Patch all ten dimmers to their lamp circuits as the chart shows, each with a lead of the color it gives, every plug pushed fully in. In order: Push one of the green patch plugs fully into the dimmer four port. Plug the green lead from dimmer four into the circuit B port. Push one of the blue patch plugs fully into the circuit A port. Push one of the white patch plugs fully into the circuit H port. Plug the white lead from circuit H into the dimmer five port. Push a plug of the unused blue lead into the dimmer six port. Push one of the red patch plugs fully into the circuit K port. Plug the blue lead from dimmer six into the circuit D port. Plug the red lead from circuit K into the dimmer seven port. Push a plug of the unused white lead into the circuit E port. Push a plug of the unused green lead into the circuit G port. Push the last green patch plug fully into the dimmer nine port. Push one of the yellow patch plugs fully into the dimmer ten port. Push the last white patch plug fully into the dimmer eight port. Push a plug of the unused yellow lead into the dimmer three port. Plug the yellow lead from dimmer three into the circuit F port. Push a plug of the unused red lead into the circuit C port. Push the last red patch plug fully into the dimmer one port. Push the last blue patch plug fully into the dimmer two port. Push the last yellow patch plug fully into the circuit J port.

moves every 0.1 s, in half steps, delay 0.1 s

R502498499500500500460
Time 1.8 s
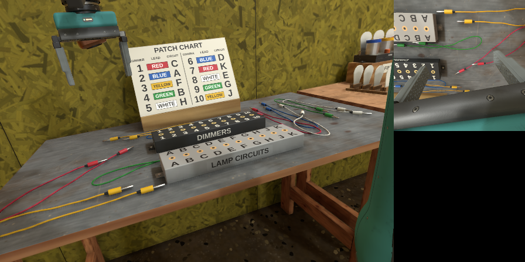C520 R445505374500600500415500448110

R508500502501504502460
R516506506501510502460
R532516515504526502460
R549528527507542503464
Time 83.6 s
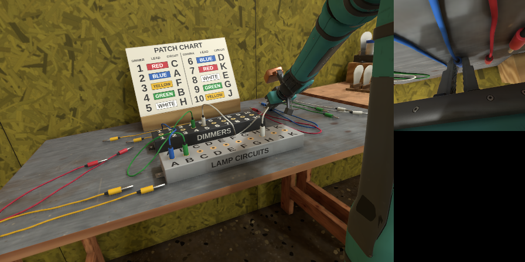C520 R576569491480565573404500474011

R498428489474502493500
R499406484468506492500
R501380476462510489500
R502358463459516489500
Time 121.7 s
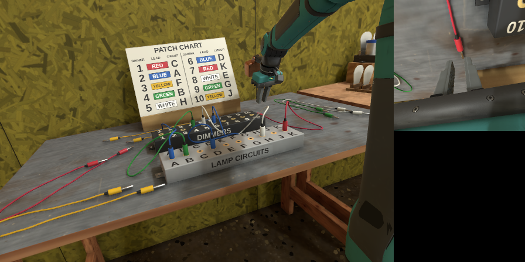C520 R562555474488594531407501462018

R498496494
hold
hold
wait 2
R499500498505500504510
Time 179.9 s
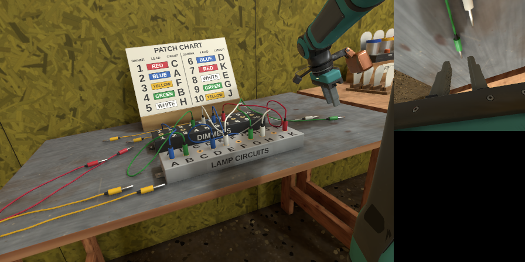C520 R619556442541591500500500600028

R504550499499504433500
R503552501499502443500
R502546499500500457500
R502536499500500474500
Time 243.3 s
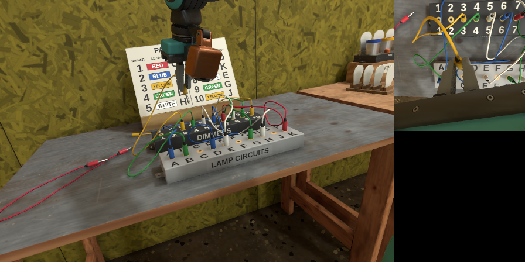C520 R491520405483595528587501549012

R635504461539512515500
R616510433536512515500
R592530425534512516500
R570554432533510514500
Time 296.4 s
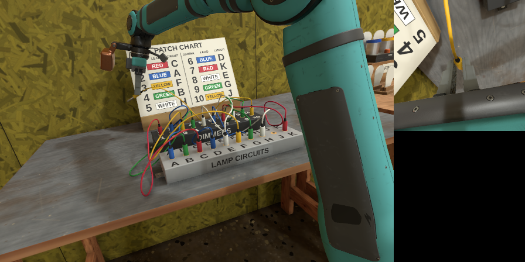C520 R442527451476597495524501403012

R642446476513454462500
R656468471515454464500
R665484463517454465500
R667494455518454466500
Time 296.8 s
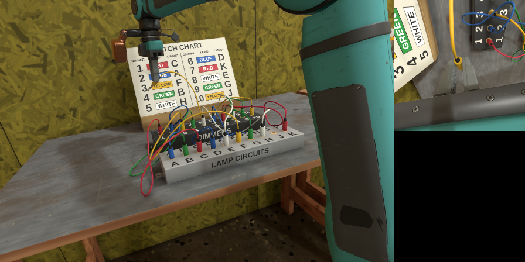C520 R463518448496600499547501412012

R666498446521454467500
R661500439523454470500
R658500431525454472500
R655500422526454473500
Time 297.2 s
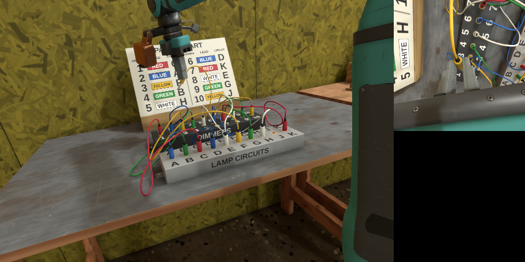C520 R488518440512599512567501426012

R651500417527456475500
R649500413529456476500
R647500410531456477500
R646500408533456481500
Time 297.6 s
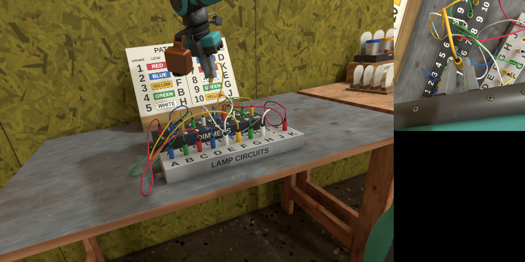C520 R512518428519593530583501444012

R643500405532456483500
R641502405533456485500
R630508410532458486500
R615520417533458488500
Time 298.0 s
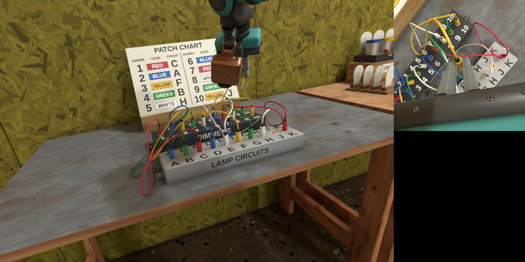C520 R534518414518584551594501466012

R590544433532460491500
R568568448532462493500
R543598467531464496500
R526620481529466497500
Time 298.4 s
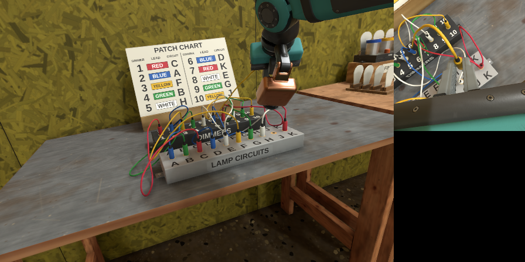C520 R549525403508573567599500487012

R512620490523474499500
R506604494514482500500
R502574496507490500500
R500548500
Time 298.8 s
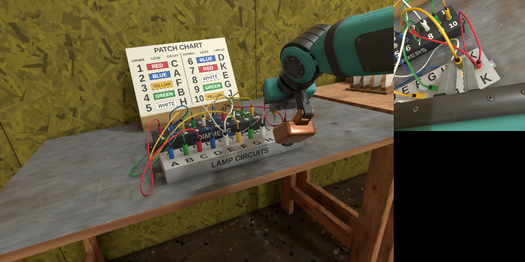C520 R551543402499564577600500501012

R500526500
hold
hold
hold
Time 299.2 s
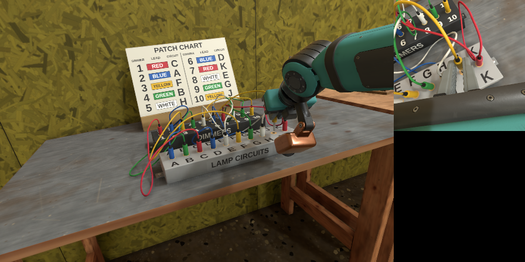C520 R551547401498564577600500503012

hold
hold
hold
R499500503
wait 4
R500502500
R501506502
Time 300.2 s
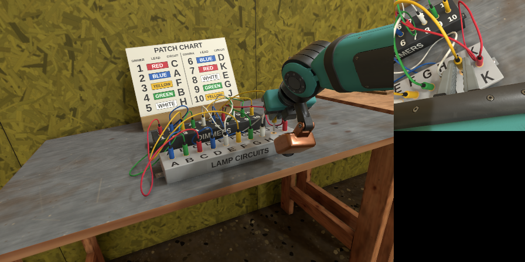C520 R551547402498564577600500503012

R501508502
R499510503
R498510501
R500512500
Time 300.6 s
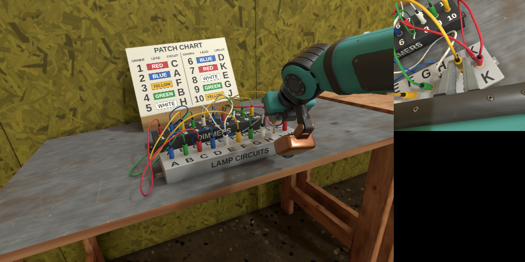C520 R551549402498564577600500503012

R500514500
R500514500
R501514502
R501514502
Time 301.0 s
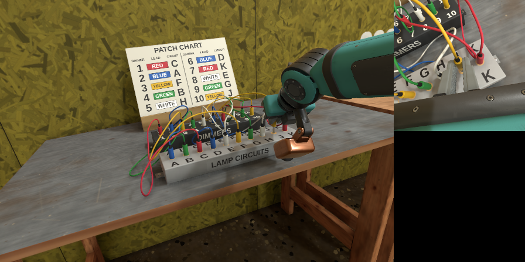C520 R551551402498564577600500503012

R501514502
R500516500
R500516500
R500516500
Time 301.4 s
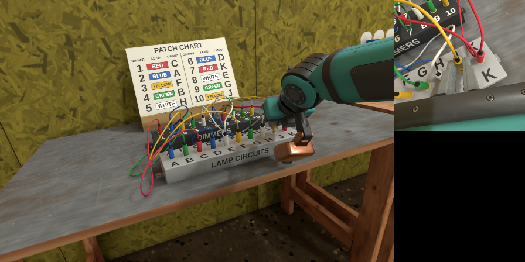C520 R551553402498564577600500503012

R500516500
R501518502
R501518502
R501520502
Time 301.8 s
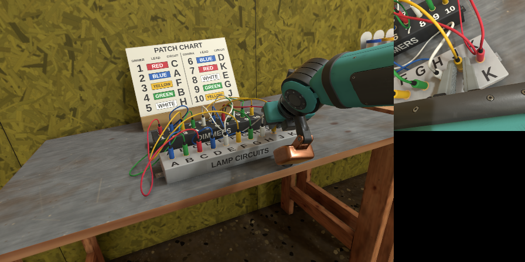C520 R551555402498563577600500503012

R501520502
R501520502
R499520503
R501524504
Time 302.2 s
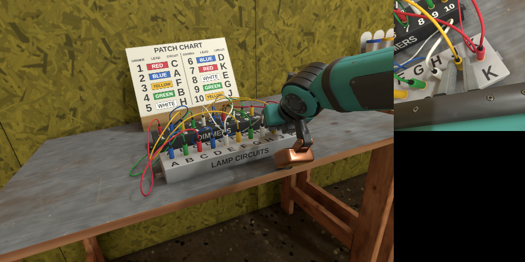C520 R551556402498563578600500503012

R501526504
R499500503500500500500
R501500502497500499500
hold
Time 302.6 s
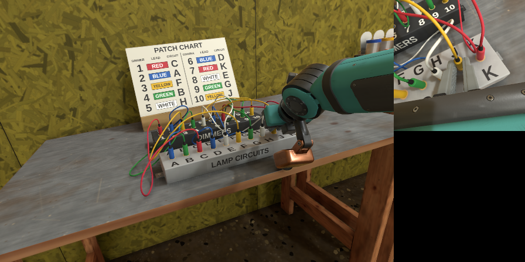C520 R551556402498562579600500503012

hold
hold
hold
R501500502497500499510
R500500500496500498506
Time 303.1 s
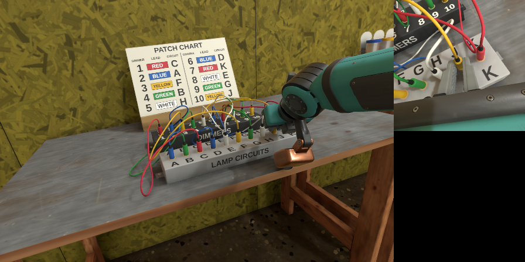C520 R551556402497562578600500503012

R501490494
R500476486
R501454473493502500500
R501432466483502499500
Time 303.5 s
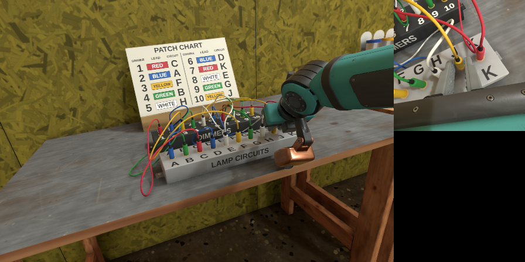C520 R551555401498564577600499503018

R502412467464502500500
R501396473447500499500
R498392475440498499500
R497392473442498500500
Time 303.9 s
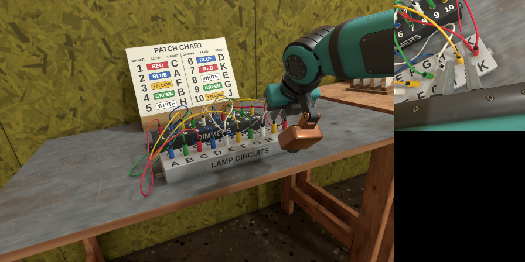C520 R551544396499574567600499502018

R497412473454498499500
R499434477468500499500
R500462486
hold
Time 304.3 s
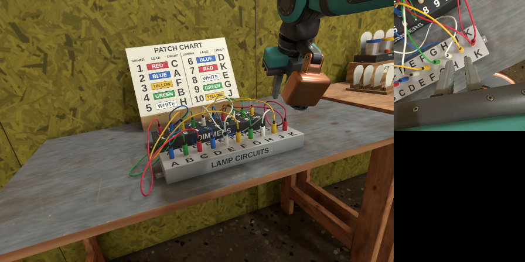C520 R551529392499589545600500503018

hold
hold
hold
R500484500500500500540
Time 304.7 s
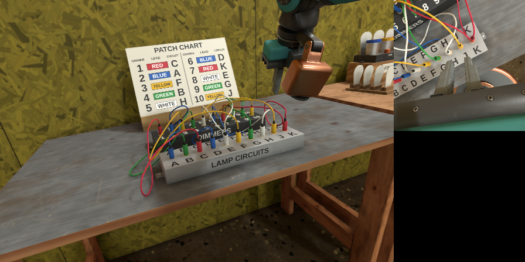C520 R551527391499591542600500503018

R500468500500500500540
R500442500500500500540
R501424502500500500540
R503424501500500500540
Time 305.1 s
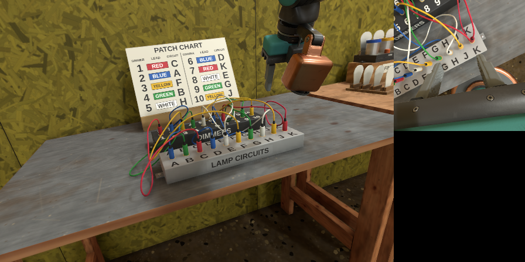C520 R551523391499591542600500503062

R501436502500500500526
R500460500
hold
R500492500
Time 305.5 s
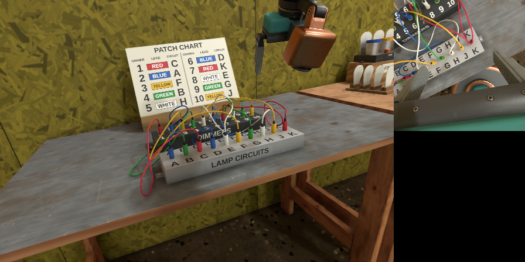C520 R551512391499591542600500503110

hold
hold
hold
hold
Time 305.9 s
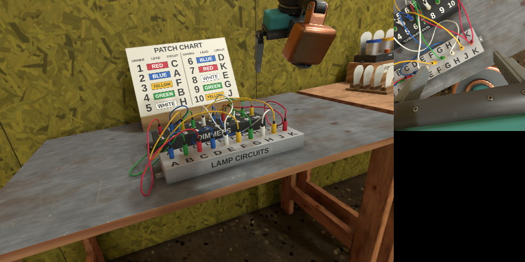C520 R551512391499591542600500503110

hold
hold
hold
hold
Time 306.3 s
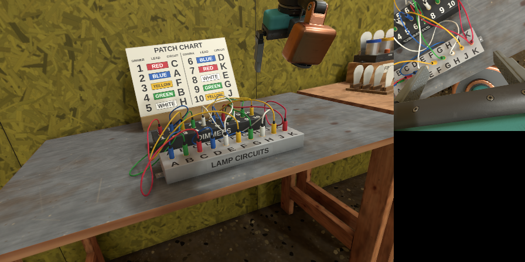C520 R551512391499591542600500503110

hold
hold
hold
hold
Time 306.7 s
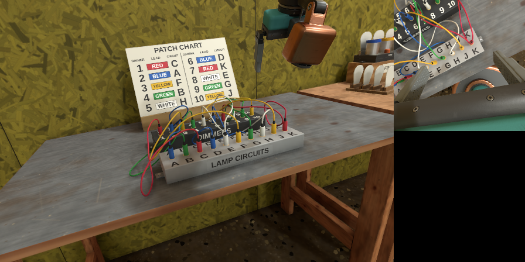C520 R551512391499591542600500503110

done
